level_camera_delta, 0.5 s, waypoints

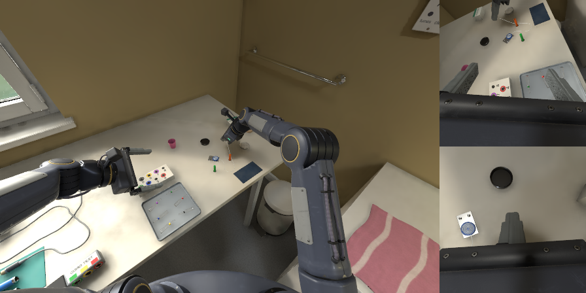R 18 571 644, -44 81 39, 48 -15 86, 0. L -215 446 360, 59 56 57, 41 40 -82, 110. Camera 1386, 0 70 72, 100 0 0

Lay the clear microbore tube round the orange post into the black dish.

R418495539511473497500 L500500500
